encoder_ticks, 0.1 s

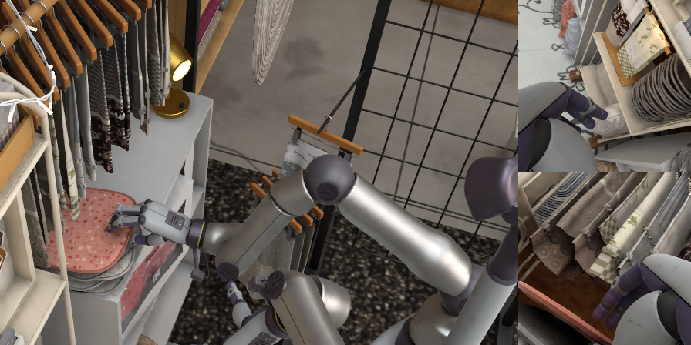R joints -26 62 100 0 -67 -18, 681 91 90, 75 37 -55, 49 24 84, 25, tips 17 29 136, 24 71 138, 5 71 138, -11 28 74. L joints -30 -13 129 125 -61 -3, 336 209 256, 77 -30 -56, 11 -81 58, 106, tips 17 12 136, 28 -115 137, 5 -116 138, -18 -116 134. Camera -78 858 1547, 33 -57 -75, -80 -60 10
1754,2759,3187,2045,1282,1845,25,17,29,136,24,71,138,5,71,138,-11,28,74,1701,1895,3514,3474,1350,2010,106,17,12,136,28,-115,137,5,-116,138,-18,-116,134

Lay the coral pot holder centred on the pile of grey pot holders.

1736,2711,3161,2106,1453,1815,37,17,21,137,25,78,138,5,77,138,-11,29,84,1701,1895,3514,3474,1350,2010,106,17,12,136,28,-115,137,5,-116,138,-18,-116,134
